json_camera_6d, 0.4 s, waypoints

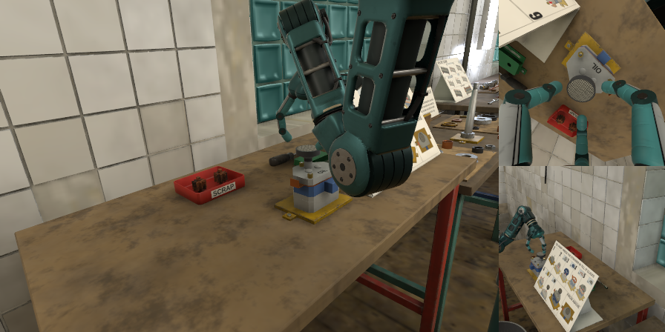R 132 -67 679, 1 88 48, -60 39 -70, 71, tips 0 -44 152, 38 22 152, -38 22 152. Base. Camera 346, -8 -94 -34
{"arm": {"position": [0.132, -0.067, 0.679], "rotation": [0.797, 0.278, -0.535, -0.603, 0.387, -0.697], "gripper": 0.071, "thumb": [0.000, -0.044, 0.152], "index": [0.038, 0.022, 0.152], "middle": [-0.038, 0.022, 0.152]}, "base": [0.000, 0.000, 0.000]}

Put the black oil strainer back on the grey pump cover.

{"arm": {"position": [0.065, -0.077, 0.676], "rotation": [0.947, 0.092, -0.308, -0.318, 0.396, -0.861], "gripper": 0.071, "thumb": [0.000, -0.043, 0.152], "index": [0.038, 0.022, 0.152], "middle": [-0.039, 0.022, 0.153]}, "base": [0.000, 0.000, 0.000]}
